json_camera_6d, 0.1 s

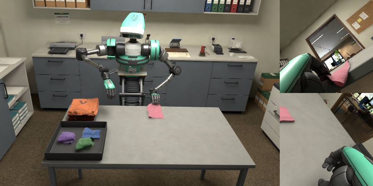R -225 25 1904, -3 90 43, 52 39 -76, 26, tips 15 27 124, 21 67 125, 4 68 125, -13 68 122, -27 70 110. L 122 99 2092, 2 85 -53, -6 53 85, 0, tips 16 -43 122, 22 -57 125, 4 -54 124, -12 -52 122, -28 -54 109. Base. Camera 1012, 3 -90 -44
{"right": {"position": [-0.225, 0.025, 1.904], "rotation": [0.856, -0.199, 0.477, 0.515, 0.386, -0.765], "gripper": 0.026, "thumb": [0.015, 0.027, 0.124], "index": [0.021, 0.067, 0.125], "middle": [0.004, 0.068, 0.125], "ring": [-0.013, 0.068, 0.122], "little": [-0.027, 0.070, 0.110]}, "left": {"position": [0.122, 0.099, 2.092], "rotation": [-0.998, -0.014, -0.063, -0.061, 0.529, 0.847], "gripper": 0.000, "thumb": [0.016, -0.043, 0.122], "index": [0.022, -0.057, 0.125], "middle": [0.004, -0.054, 0.124], "ring": [-0.012, -0.052, 0.122], "little": [-0.028, -0.054, 0.109]}, "base": [0.000, 0.000, 0.000]}

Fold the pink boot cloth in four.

{"right": {"position": [-0.225, 0.025, 1.904], "rotation": [0.856, -0.199, 0.477, 0.515, 0.386, -0.765], "gripper": 0.026, "thumb": [0.015, 0.027, 0.124], "index": [0.021, 0.067, 0.125], "middle": [0.004, 0.067, 0.125], "ring": [-0.013, 0.068, 0.122], "little": [-0.027, 0.070, 0.110]}, "left": {"position": [0.123, 0.098, 2.090], "rotation": [-0.998, -0.013, -0.063, -0.060, 0.520, 0.852], "gripper": 0.000, "thumb": [0.019, -0.066, 0.110], "index": [0.020, -0.039, 0.119], "middle": [0.005, -0.048, 0.121], "ring": [-0.012, -0.050, 0.122], "little": [-0.028, -0.052, 0.109]}, "base": [0.000, 0.000, 0.000]}
